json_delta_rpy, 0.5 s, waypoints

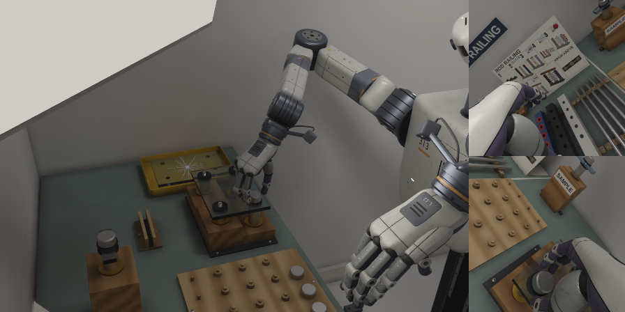R 457 -220 923, 0 -1 -100, 92 39 0, 43, tips 15 18 124, 24 76 126, 6 75 125, -10 41 65, -22 39 59. L 459 305 1136, 0 0 -100, -100 0 0, 96, tips 15 12 123, 21 -106 124, 4 -106 125, -13 -107 122, -28 -104 102. Base. Camera 798 692 1596, -26 -83 -50, -96 30 0

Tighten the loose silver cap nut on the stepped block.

{"right": {"position": {"x": 2.0, "y": -0.3, "z": -0.1}, "rotation": {"roll": 0.4, "pitch": 0.1, "yaw": 46.2}, "thumb": {"thumb_x": 0.0, "thumb_y": 0.1, "thumb_z": 0.0}, "index": {"index_x": 0.0, "index_y": 0.1, "index_z": 0.0}, "middle": {"middle_x": -0.5, "middle_y": 0.6, "middle_z": -0.1}, "ring": {"ring_x": 0.0, "ring_y": -1.0, "ring_z": 0.7}, "little": {"little_x": 0.2, "little_y": 0.1, "little_z": 0.1}}, "left": {"position": {"x": 0.5, "y": 0.2, "z": -0.3}}, "base": {"forward": 0.0, "left": 0.1, "turn_left": 0.0}}
